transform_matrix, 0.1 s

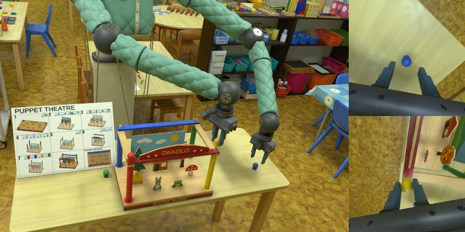R 944 191 294, 1 1 -100, -95 -32 -1, 26. L 852 509 68, 0 0 -100, 92 39 0, 50. Camera 1790 -392 1006, -77 35 -53, 35 93 11
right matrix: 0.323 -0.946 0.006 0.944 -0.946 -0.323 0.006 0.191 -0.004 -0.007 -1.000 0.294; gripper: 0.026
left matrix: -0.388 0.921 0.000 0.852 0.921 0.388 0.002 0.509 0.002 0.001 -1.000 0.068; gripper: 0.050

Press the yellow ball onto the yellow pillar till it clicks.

right matrix: 0.322 -0.947 0.005 0.944 -0.947 -0.322 0.005 0.192 -0.003 -0.007 -1.000 0.294; gripper: 0.000
left matrix: -0.388 0.922 0.000 0.852 0.922 0.388 0.002 0.509 0.002 0.001 -1.000 0.067
